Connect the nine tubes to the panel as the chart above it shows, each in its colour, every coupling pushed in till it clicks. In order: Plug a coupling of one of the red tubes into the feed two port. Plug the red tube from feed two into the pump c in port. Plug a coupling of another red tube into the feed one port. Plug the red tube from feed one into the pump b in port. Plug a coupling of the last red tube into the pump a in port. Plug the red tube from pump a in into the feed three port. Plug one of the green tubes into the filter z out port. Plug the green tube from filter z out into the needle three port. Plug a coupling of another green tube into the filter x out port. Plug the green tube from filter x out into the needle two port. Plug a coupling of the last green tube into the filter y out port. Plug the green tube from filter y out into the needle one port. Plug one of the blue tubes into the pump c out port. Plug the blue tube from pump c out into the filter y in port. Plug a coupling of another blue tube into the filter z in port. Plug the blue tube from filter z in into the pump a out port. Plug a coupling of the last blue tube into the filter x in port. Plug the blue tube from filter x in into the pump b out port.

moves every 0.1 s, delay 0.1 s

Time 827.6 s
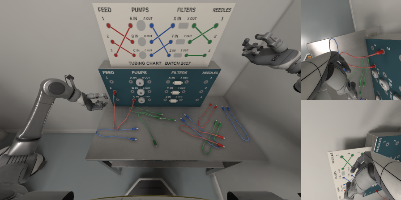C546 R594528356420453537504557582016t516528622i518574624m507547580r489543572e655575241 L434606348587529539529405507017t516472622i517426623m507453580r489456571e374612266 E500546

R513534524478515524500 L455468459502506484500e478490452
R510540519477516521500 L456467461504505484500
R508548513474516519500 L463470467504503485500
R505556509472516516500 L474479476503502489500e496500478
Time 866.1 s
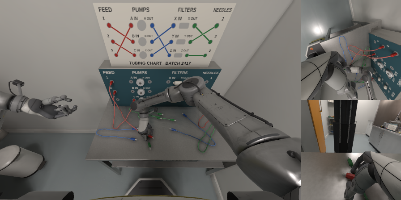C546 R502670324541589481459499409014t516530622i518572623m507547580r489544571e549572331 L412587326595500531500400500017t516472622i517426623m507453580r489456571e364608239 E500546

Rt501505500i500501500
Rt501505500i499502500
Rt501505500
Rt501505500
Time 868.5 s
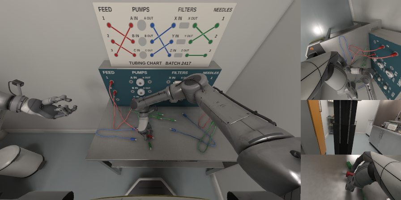C547 R502666324541589482459500409000t519544622i518569623m507549568r489546560e551568332 L412587326595500531500400500017t516472622i517426623m507453580r489456571e364608238 E500546

R491465507511488496500t503525487e479462502
R487470512517482494500t503525487
R485475515521478493500t503525487
R484479515524477495500t503525487
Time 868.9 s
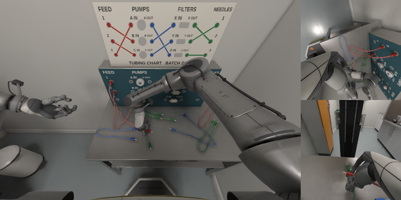C547 R498651328547588503475517405000t519544622i518569623m507549567r489546560e543551333 L412587326595500531500400500017t516472622i517426623m507453580r489456571e364608238 E500546

R485481515525476497500t503525487e465463489
R487483516525476500500t503525487e469464488
R487484517524476502500t503525487
R488486517524476504500t503525487
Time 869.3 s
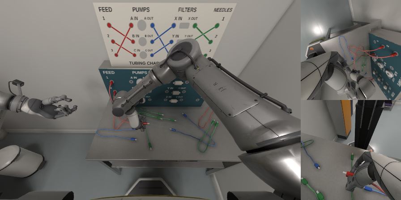C547 R492643337542577548508550414000t519544622i518569623m507549567r489546560e530536329 L412587326595500531500400500017t516472622i517426623m507453580r489456571e365608238 E500546

R488487518524476507500t503525487
R489488518523475509500t503525487e507488500
R489488519522475512500t503525487e525505510
R490489520521475514500t503525487e536517515
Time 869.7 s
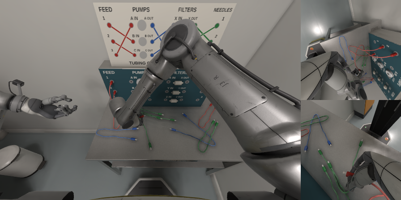C546 R484636348509554584529579446000t519544622i518569623m507549567r489546560e530527327 L412587326595500531500400500017t516472622i517426623m507453580r489456571e365608239 E500546

R490490521519476516500t503525487e546526517
R490491521518476518500t503525487e552530516
R489492522517475520500t503525487
R489492522515475521500t503525487
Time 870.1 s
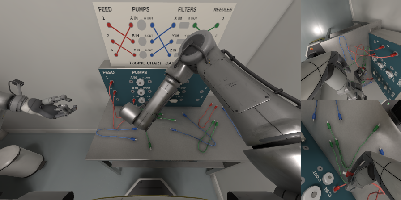C547 R478631356474531591523594475000t519544622i518569623m507549567r489546560e543534332 L412587326595500531500400500017t516472622i517426623m507453580r489456571e364608238 E500546

R489494523513475522500t503525487
R489496524511475524500t503525487
R491498525509476523500t503525487
R493499526507478521500t503525487
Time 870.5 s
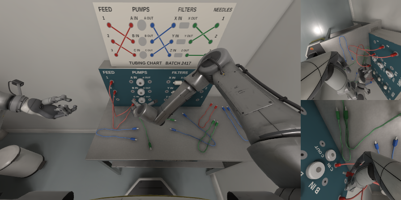C547 R470627365439501579497600496000t519544622i518569623m507549567r489546560e566548334 L412587326595500531500400500017t516472622i517426623m507453580r489456571e364608238 E500546

R497500528505483515500t503525487
R501502529503490508500t503525487
R502501526502495504500t503525487
R503501519t503525487
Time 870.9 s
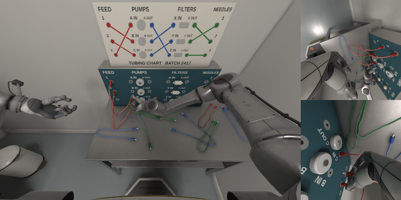C547 R465626376425482563476597499000t519544622i518569623m507549567r489546560e581569330 L411587326595500531500400500017t516472622i517426623m507453580r489456571e364608238 E500546

R503500511t503525487
Rt503525487
R502499501t503525487
Rt503525487
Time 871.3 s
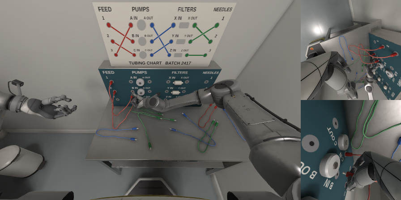C547 R466626381424480561474597499000t519544622i518569623m507549567r489546560e583573328 L411587326595500531500400500017t516472622i517426623m507453580r489456571e364608238 E500546

Rt503525487
Rt503525487
Rt503525487
Rt503525487
R500497501502497500500t503525487
R500495504505495500500t503525487
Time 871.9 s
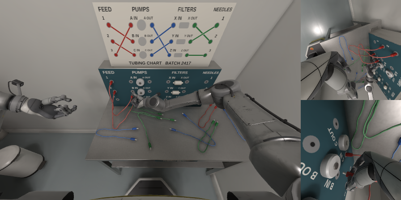C547 R466627382424480562474597499000t519544622i518569623m507549567r489546560e583574328 L411587326595500531500400500017t516472622i517426623m507453580r489456571e364608238 E500546

R500495507507493501500t503525487
R501495509507494501500t503525487
R503498508504496500500t503525487
R502498507t503525487
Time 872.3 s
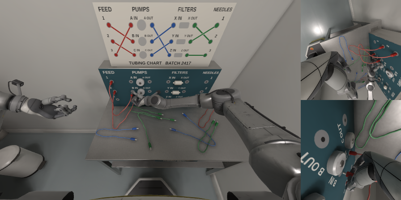C547 R466625384419475553474596505000t519544622i518569623m507549567r489546560e586583325 L411587326595500531500400500017t516472622i517426623m507453580r489456571e364608238 E500546

R500499508t503525487
R500498510t503525487
R501498512t503525487
R502499511t503525487
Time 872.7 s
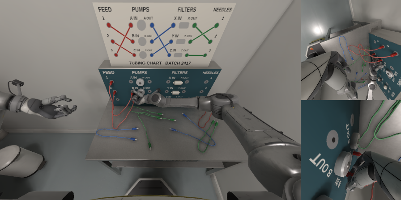C546 R466625388418475551474596505000t519544622i518569623m507549567r489546560e585587323 L411587326595500531500400500017t516472622i517426623m507453580r489456571e364608238 E500546

R502498510t503525487
Rt503525487
R501498502t503525487
R501498496t503525487
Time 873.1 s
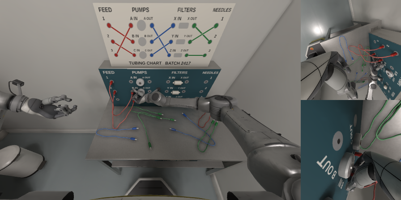C546 R466625390418475551474596505000t519544621i518569623m507549567r489546560e585589323 L411587326595500531500400500017t516472622i517426623m507453580r489456571e364608239 E500546

R500498495t503525488
Rt503525487
Rt503525487
Rt503525487
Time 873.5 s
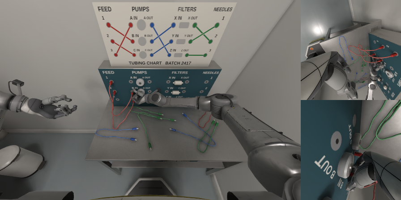C547 R466625389418475552474596505000t519544622i518569623m507549567r489546560e585587322 L411587326595500531500400500017t516472622i517426623m507453580r489456571e364608238 E500546

Rt503525487
R501499495t503525487
R501499493t503525487
R500499490t503525487
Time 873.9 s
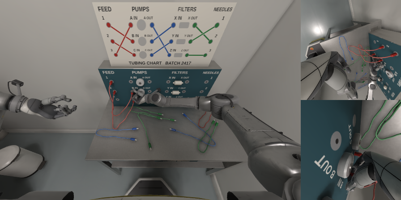C547 R466625388418475552474596506000t519544622i518570623m507549567r489546560e586587322 L411587325595500531500400500017t516472622i517426623m507453580r489456571e364608238 E500546

R500499486t503525487
R501499483t503525486
R501499483t503525486
R501499489t503525487
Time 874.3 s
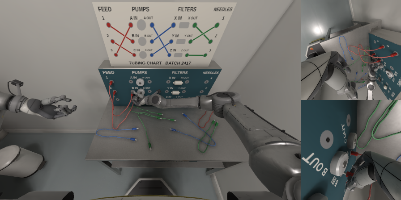C547 R466625384418475552474596506000t519545622i518570623m507549567r489546560e587585324 L411587325595500531500400500017t516472622i517426623m507453580r489456571e364608238 E500546

R501500494t503525487
R501500497t503525487
Rt503525487
R501498498t503525487
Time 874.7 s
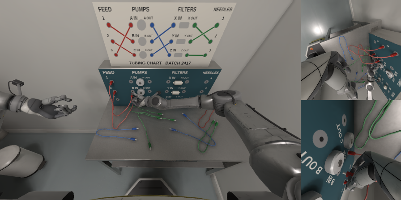C547 R466625382418475552474596505000t519545622i518570623m507549567r489546560e587583324 L411587326595500531500400500017t516472622i517426623m507453580r489456571e364608238 E500546

Rt503525487
Rt503525487
Rt503525487
Rt503525487
R500498499t503525487
Rt503525487
Rt503525487
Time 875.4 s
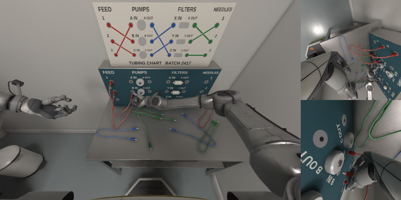C547 R466625382418475552474596505000t519545622i518570623m507549567r489546560e587583324 L411587326595500531500400500017t516472622i517426623m507453580r489456571e364608238 E500546

Rt503525487
Rt503525487
Rt503525487
Rt503525487
Rt503525487
Rt503525487
Rt503525487
Rt503525487
Rt503525487
Rt503525487
Rt504525487
Rt504525487
Rt504525487
Rt504525487
Rt504525487
Rt504525487i505476487
R501499501499500500500t504525487
R501499504497500500500t504525487
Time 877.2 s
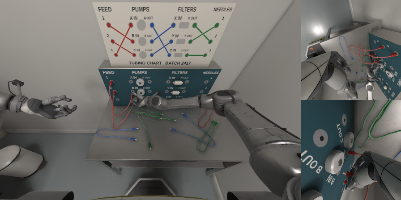C547 R466625382418475552474596506000t519545622i518569623m507549567r489546560e587583324 L411587326595500531500400500017t516472622i517426623m507453580r489456571e364608238 E500546

R502498506496500500500t504525487
R502499506496500500500t504525487
R502499505t504525487
R501499504t504525487
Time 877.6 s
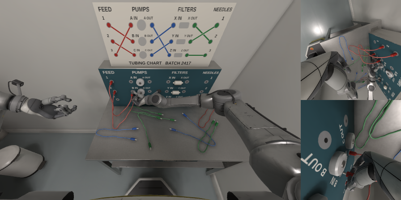C547 R466625385418478553474597501000t519545622i518569623m507549567r489546560e587582325 L411587326595500531500400500017t516472622i517426623m507453580r489456571e364608238 E500546

R501499504t504525487
R501499503t503525487
Rt503525487
Rt503525487
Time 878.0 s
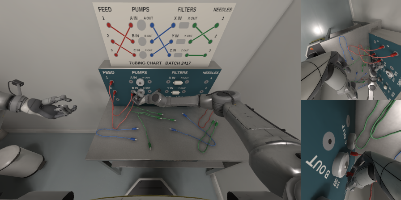C546 R466625387418478553474597500000t519545622i518570623m507549567r489546560e586584324 L411587326595500531500400500017t516472622i517426623m507453580r489456571e364608239 E500546

Rt503525487
Rt503525487
Rt503525487
R501499499t503525487
R501499496t503525487
R500499492t503525488
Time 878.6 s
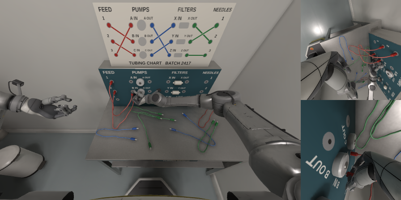C547 R466625386418478553474597500000t519545622i518570623m507549567r489546560e586584324 L411587326595500531500400500017t516472622i517426623m507453580r489456571e364608239 E500546

R500499488t503525488
R500498489t503525487
R500498492t503525487
R501499495t503525487
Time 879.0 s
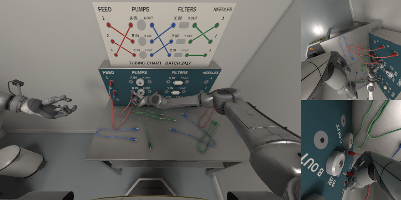C547 R466625383418478553474597500000t519545622i518570623m507549567r489546560e587581325 L411587326595500531500400500017t516472622i517426623m507453580r489456571e364608238 E500546

Rt503525487
Rt503525487
Rt503525487
R501498500t503525487
R500498502499501500500t503525487
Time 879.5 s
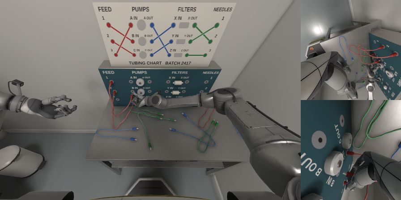C547 R466625382418478553474597500000t519545622i518570623m507549567r489546560e587580325 L411587326595500531500400500017t516472622i517426623m507453580r489456571e364608238 E500546

R500497505t503525487
R501497507498501500500t503525487
R502497508t503525487
R501498508499501500500t503525487
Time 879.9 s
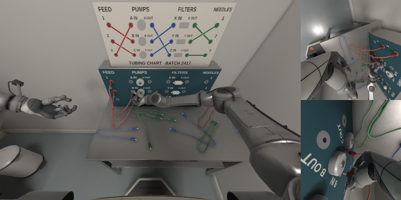C547 R466625385419479555474597498000t519545622i518570623m507549567r489546560e586579326 L411587326595500531500400500017t516472622i517426623m507453580r489456571e364608238 E500546

R501499508t503525487
R500499509t503525487
R501499511t503525487
R501499512t503525487
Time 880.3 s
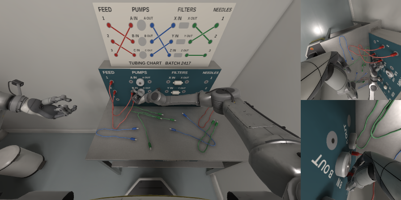C546 R466625389419480555474597498000t519545622i518569623m507549567r489546560e585581326 L411587326595500531500400500017t516472622i517426623m507453580r489456571e364608239 E500546

R502499512t503525488
R501500509t503525488
R501499506t503525488
R501499501t503525487i505477488
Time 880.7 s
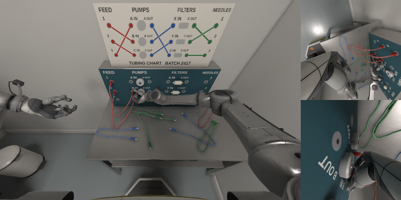C546 R466625391419480555474597498000t519544622i518569623m507549567r489546560e584583326 L411587326595500531500400500017t516472622i517426623m507453580r489456571e364608240 E500546

R501499497t503525487
R501499496t503525487
Rt503525487
Rt503525487
